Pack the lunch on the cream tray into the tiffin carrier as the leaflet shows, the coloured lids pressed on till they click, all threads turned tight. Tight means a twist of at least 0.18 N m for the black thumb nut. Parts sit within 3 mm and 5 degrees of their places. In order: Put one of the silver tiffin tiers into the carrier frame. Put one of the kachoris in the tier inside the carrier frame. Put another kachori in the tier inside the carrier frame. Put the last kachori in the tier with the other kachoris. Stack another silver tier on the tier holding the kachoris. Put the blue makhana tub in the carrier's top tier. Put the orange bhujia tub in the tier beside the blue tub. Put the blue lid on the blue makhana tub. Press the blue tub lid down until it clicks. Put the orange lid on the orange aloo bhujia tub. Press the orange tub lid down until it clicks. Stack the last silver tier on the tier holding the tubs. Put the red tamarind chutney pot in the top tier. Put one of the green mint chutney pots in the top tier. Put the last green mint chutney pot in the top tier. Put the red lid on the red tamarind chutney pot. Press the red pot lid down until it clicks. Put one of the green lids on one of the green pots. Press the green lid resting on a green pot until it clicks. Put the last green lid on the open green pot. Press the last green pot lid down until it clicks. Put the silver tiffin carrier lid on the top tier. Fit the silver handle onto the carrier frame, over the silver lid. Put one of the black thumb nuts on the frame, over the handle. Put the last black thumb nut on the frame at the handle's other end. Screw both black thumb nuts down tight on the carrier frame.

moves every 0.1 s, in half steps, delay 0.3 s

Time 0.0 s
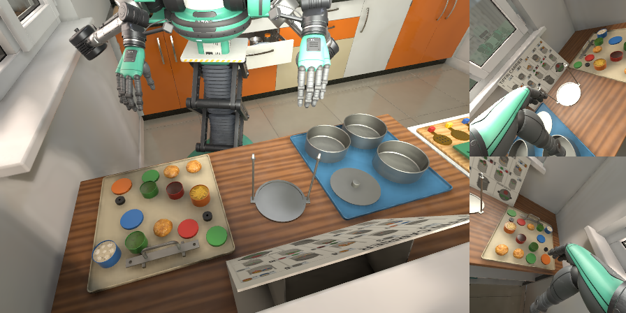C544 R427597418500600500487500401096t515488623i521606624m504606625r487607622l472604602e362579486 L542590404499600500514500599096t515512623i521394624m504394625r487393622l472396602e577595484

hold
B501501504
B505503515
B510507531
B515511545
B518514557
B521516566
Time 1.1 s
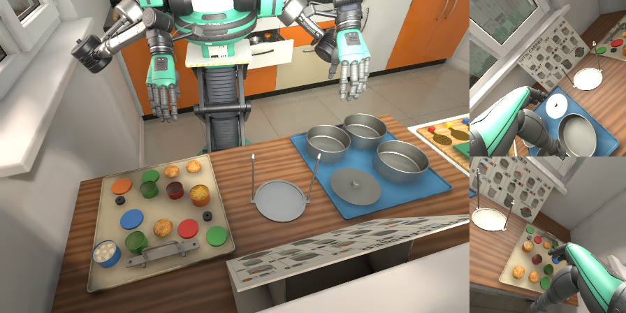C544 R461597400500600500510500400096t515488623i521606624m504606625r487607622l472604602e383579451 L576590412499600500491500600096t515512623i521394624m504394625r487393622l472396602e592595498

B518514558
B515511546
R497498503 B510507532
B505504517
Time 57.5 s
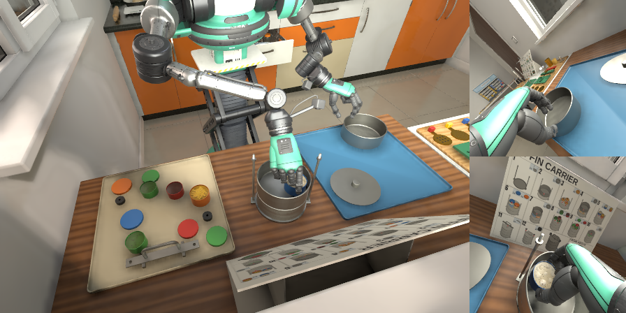C544 R535631357520598498500498400035t515512625i515580626m506544569r490541561l478540555e446565409 L593633435530594486414533540029t515475625i523431626m507431625r490460566l478461559e589610530

hold
Rt501502500i500498500
Rt500501500i500499500
Rt500499500i500501500
Rt500498500i500502500
Rt500497500i500503500
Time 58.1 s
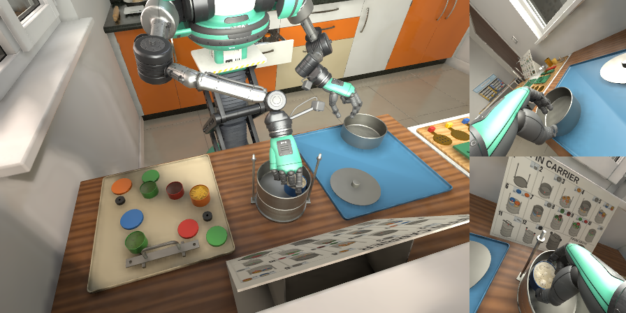C544 R535631357520598498500498400036t515512625i515580626m506544569r490541561l478540555e446565409 L593633435530594486414533540029t515475625i523431626m507431625r490460566l478461559e589610530

R500500500t500497500i500503500
Ri500503500m500500501r500500501l500500501
Rm500500503r500500502l500499502
R498490501m500500504r500499503l501498503
R498470501m500500504r500499503l501499503
R493444501500500503500r500500502
R483422501500500510500r500500502
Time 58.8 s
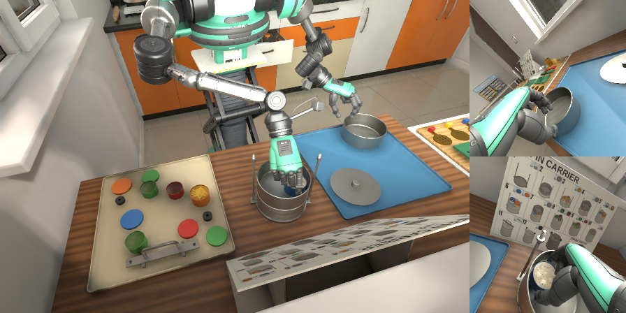C544 R535631357520598498500498400042t515508625i515585626m506543570r490541562l478540556e445565409 L593633435530594486414533540029t515475625i523431626m507431625r490460566l478461559e589610530

R461416503500500516500m500500501l500500501e475452495
R437424505500500518500l500500501e459450497
R416442504501502520500e444460501
R401462506502502522500e435470506
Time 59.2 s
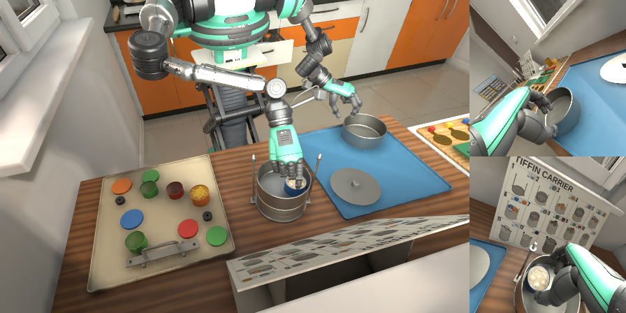C544 R532619357516599498500498400042t515507625i515585626m506543574r490540565l479539558e442558408 L593633435530594486414533540029t515475625i523431626m507431625r490460566l478461559e589610530

R394484506501500523500e435482509
R393500505501500523500e432488514
R394518506502502522500e434496518
R397530507501502520500e438502519
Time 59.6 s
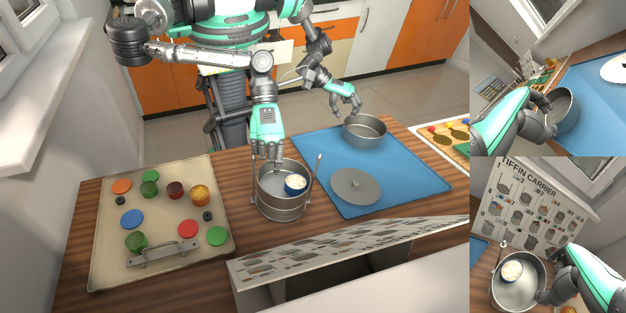C544 R514608359502600498500498400042t515507625i515585626m506543574r490540566l479539559e429551409 L593633435530594486414533540029t515475625i523431626m507431625r490460566l478461559e589610530

R403546507501500520500e444510520
R410556507501500520500e456514518
R419566505501502517500e463518518
R429574504501502514500e469520515
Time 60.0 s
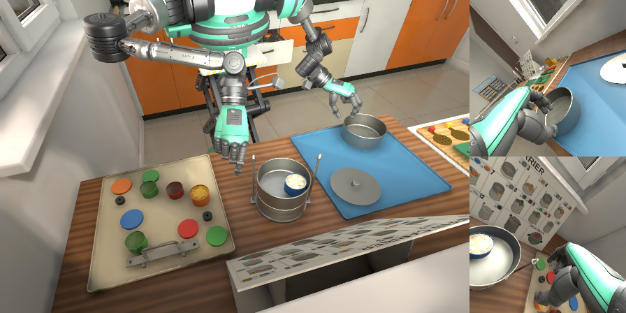C544 R491612360487599498500498400042t515507625i515585626m506543574r490540566l479539559e415552413 L593633435530594486414533540029t515475625i523431626m507431625r490460566l478461559e589610530

R443574506500500513500e482522510
R457568504500500510500e489518506
R470552501501500507500e495514504
R481538502499500506500
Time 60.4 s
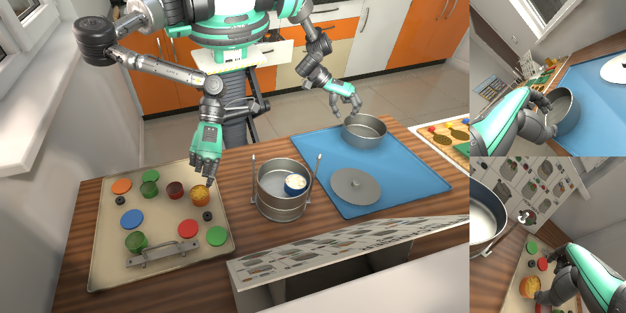C544 R474627361475597499499498400042t515507625i515585626m506543574r490540566l479539559e409556416 L593633435530594486414533540029t515475625i523431626m507431625r490460566l478461559e589611530

R491522502
R496508501
hold
hold
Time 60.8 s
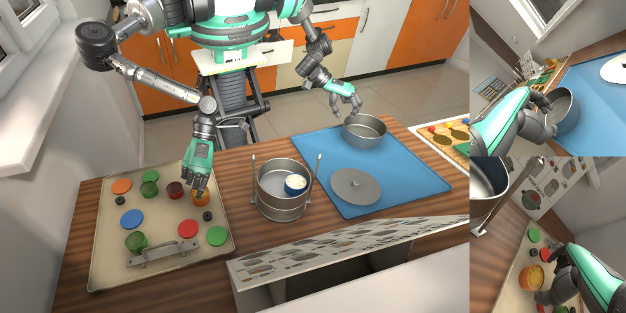C544 R468637361470595498499498400042t515507625i515585626m506543574r490540566l479539559e409559416 L593633435530594486414533540029t515475625i523431626m507431625r490460566l478461559e589610530

hold
hold
R500512500500502500500t500498500i499503500
R500524500
R500532500i500503500
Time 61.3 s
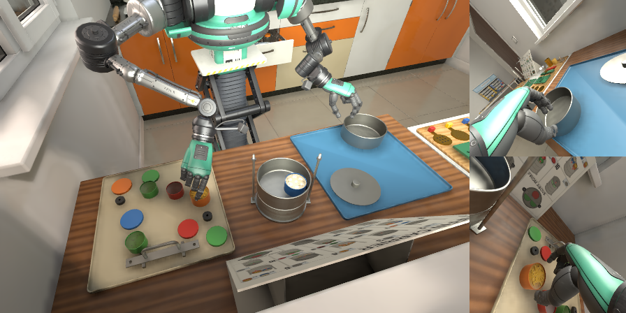C544 R468637361470595498499498400042t515507625i515585626m506543574r490540566l479539559e408559416 L593633435530594486414533540029t515475625i523431626m507431625r490460566l478461559e589610530

R499530498
R500526500
R501520502
hold
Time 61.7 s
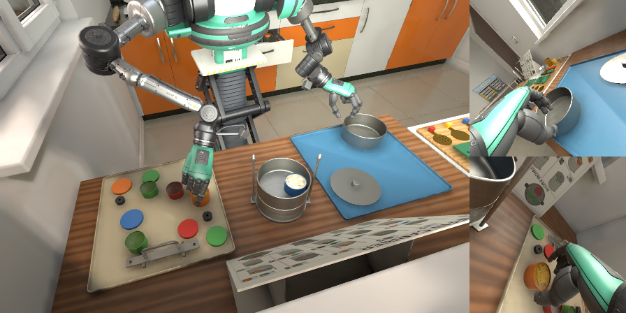C544 R468643361470595499499498400045t515506625i515588626m506543574r490540566l479539559e410561416 L593633435530594486414533540029t515475625i523431626m507431625r490460566l478461559e589610530

hold
hold
hold
R497500500t500501500i500499500
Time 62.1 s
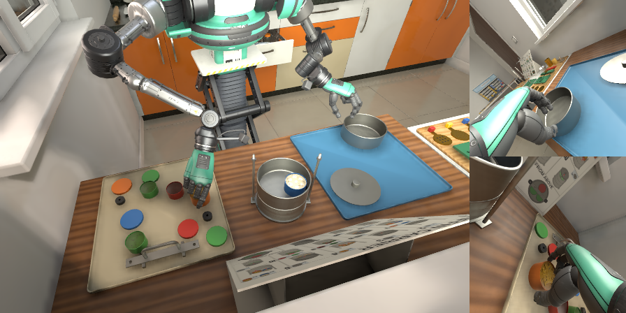C544 R468646361470595499499498400045t515506625i515588626m506543574r490540566l479539559e411562415 L593633435530594486414533540029t515475625i523431626m507431625r490460566l478461559e589610530

R494500499t500503500i500496500
hold
Rt500503500i500496500
Rt500503500i500496500
Ri500496500
Rt500503500i500496500
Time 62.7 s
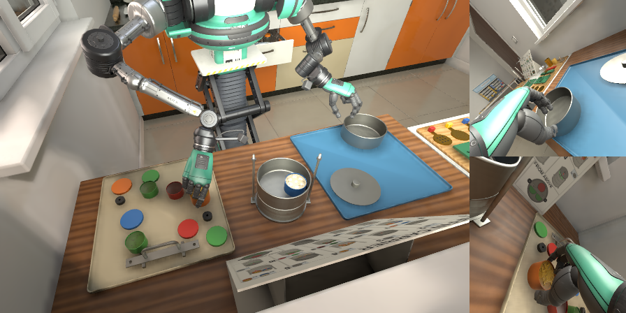C544 R467646361470595499499498400041t515508625i515585626m506543574r490540566l479539559e410562416 L593633435530594486414533540029t515475625i523431626m507431625r490460566l478461559e589610530

Rt500503500i500496500
Ri500499500
Ri500497500m500500499
Ri500496500m500500497r500501498l500501498
Rt500503500i500495500r500500497l500500497
R500498500i500495499m500500497
R500494500t500505499m500500497r500500497l500500498
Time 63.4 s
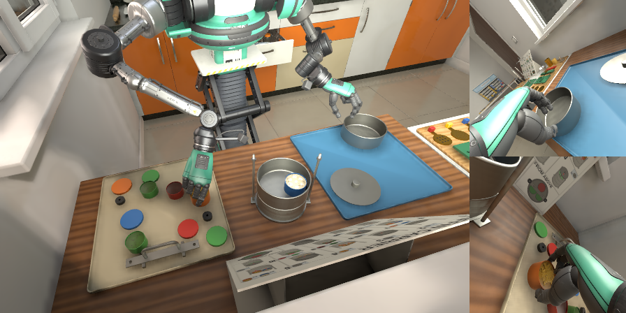C544 R467646361470595499499498400036t515511625i515581626m506543573r490540565l479539559e410562416 L593633435530594486414533540029t515475625i523431626m507431625r490460566l478461559e589610530

R500478500
R500458500m500500498l500501499
R503430500e487470503
R507410499e487462503
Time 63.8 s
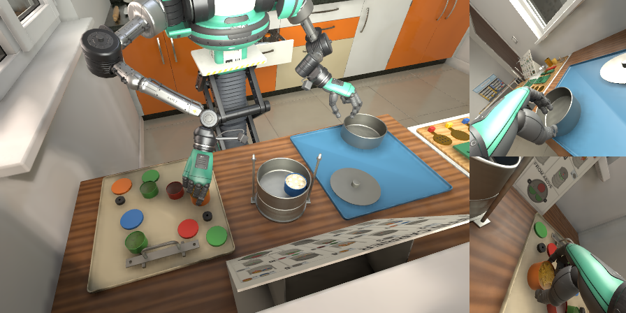C544 R467644361470595499499498400036t515511624i515580625m506544569r491540562l478539556e410562416 L593633435530594486414533540029t515475625i523431626m507431625r490460566l478461559e589610530

R519398498e493460501
R529398497
R542400497501498502500
R553404498
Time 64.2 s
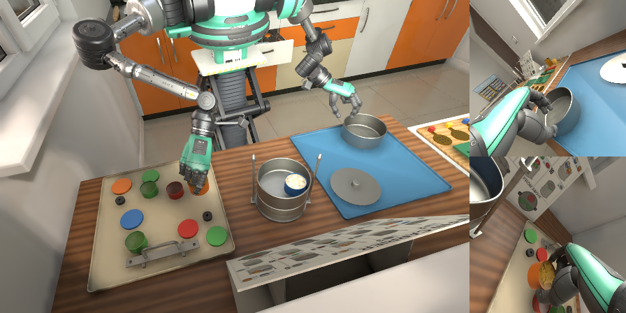C544 R469627361471596498499498400036t515511624i515580625m506544568r491541561l478540555e407555416 L593633435530594486414533540029t515475625i523431626m507431625r490460566l478461559e589610530

R563410498
R571418496e556468477
R580428494e571468476
R589436495500498500500e576470479
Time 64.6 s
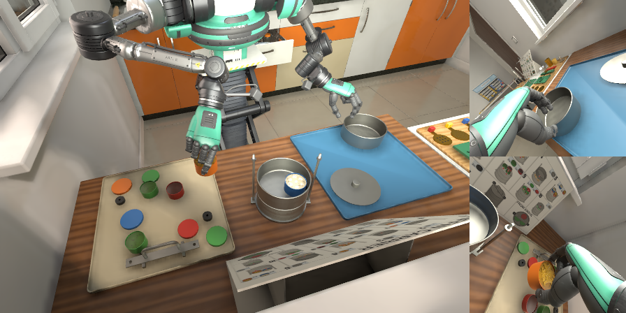C544 R479607360470595498500498400036t515511624i515580625m506544568r491541561l478540555e413549413 L593633435530594486414533540029t515475625i523431626m507431625r490460566l478461559e589610530

R594450495e586478482
R600468496e594488485
R600500496500498500500e598500490
R594530495
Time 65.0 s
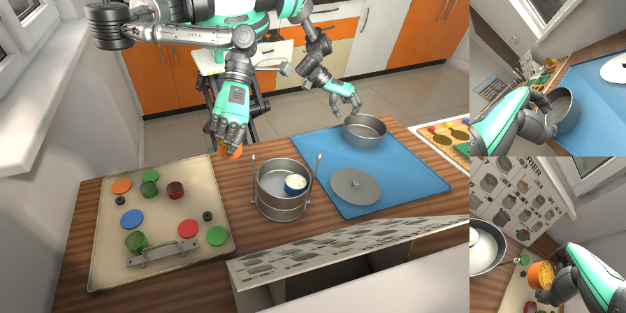C544 R498593359470596499500499400036t515511624i515580625m506544568r491541561l478540555e430543409 L593633435530594486414533540029t515475625i523431626m507431625r490460566l478461559e589610530

R567562497
R537584498
R513586497
R502572499e507528499
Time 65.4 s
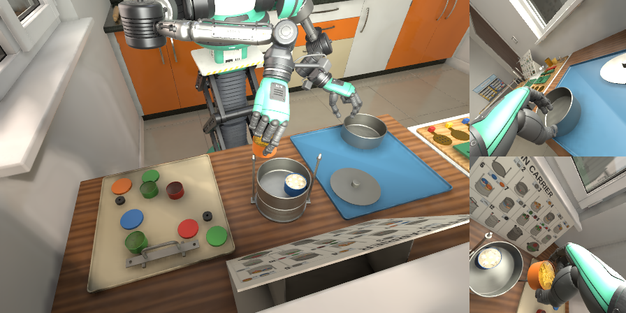C544 R517598359470595499501499400036t515511624i515580625m506544568r491541561l478540555e449545408 L593633435530594486414533540029t515475625i523431626m507431625r490460566l478461559e589610530

R500552500
R500534500
R500516500
hold
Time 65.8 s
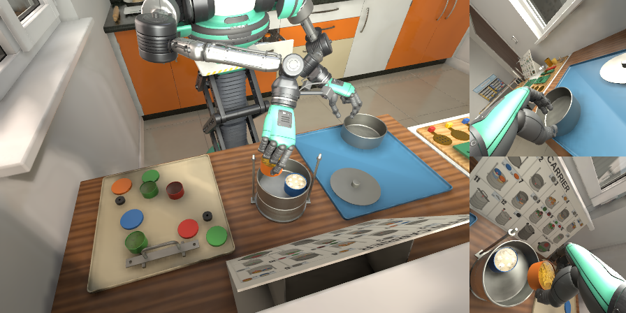C544 R519614358470595498501499400036t515511624i515580625m506544568r491541561l478540555e452552408 L592633435530594486414533540029t515475625i523431626m507431625r490460566l478461559e589611530

hold
hold
hold
R500514500
R500530500499498498500
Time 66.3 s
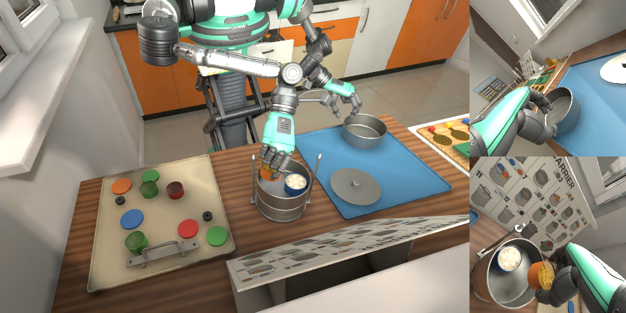C544 R519616358470595498501499400036t515511624i515580625m506544568r491541561l478540555e452553408 L593633435530594486414533540029t515475625i523431626m507431625r490460566l478461559e589611530

R500544500
R500550500
R500548500
R500540500
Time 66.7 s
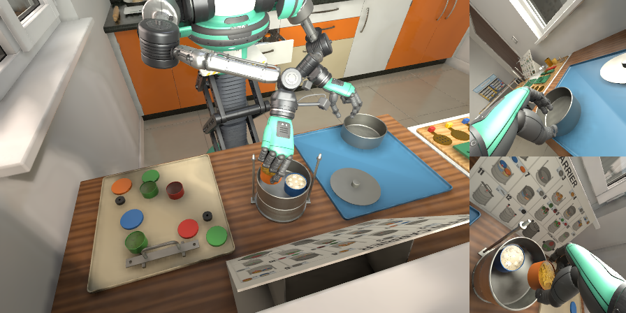C544 R519622358471596498502498400036t515511624i515580625m506544568r491541561l478540555e452556408 L593633435530594486414533540029t515475625i523431626m507431625r490460566l478461559e589611530

R501528502
R498520501
Re503498500
hold
